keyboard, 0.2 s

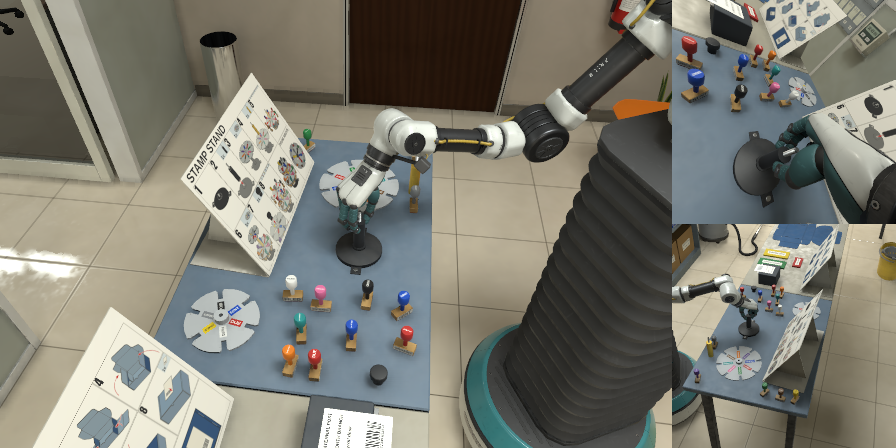R 43 796 796, 0 100 0, -76 0 -64, 18, tips 15 31 124, 24 64 125, 6 64 125, -10 40 64, -21 40 57. Base. Camera 888, -1 71 71, 100 1 0

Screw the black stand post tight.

> e22 x15 thumb 1 1 -1 ring 0 0 -2 little 0 0 -2
